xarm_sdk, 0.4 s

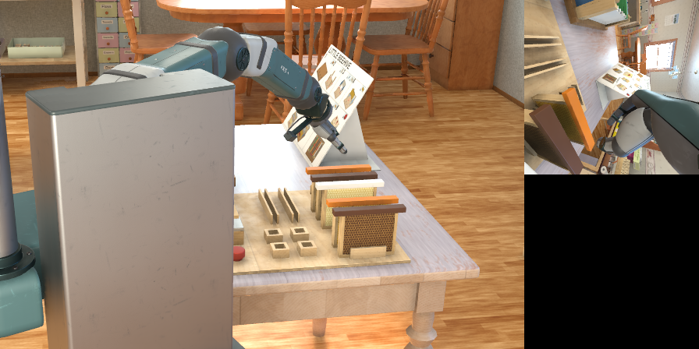R 427 -746 176, -24 -60 -76, 93 -37 0, 16, tips 15 25 124, 15 68 126, 6 44 74. Base. Camera -965 379 804, 78 -51 -37, -54 -84 2
arm.set_servo_cartesian([427.1, -746.4, 176.0, -179.9, 40.6, 68.4])
arm.set_gripper_position(140)
arm.move_thumb(15.2, 25.1, 124.4)
arm.move_index(15.2, 68.2, 125.7)
arm.move_middle(5.8, 43.8, 74.4)
base.move(0.0, 0.0, 0.0)

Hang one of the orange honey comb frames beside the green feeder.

arm.set_servo_cartesian([430.1, -745.5, 121.2, -179.9, 40.6, 68.4])
arm.set_gripper_position(162)
arm.move_thumb(15.3, 23.3, 124.4)
arm.move_index(15.0, 69.7, 125.7)
arm.move_middle(5.7, 43.7, 74.5)
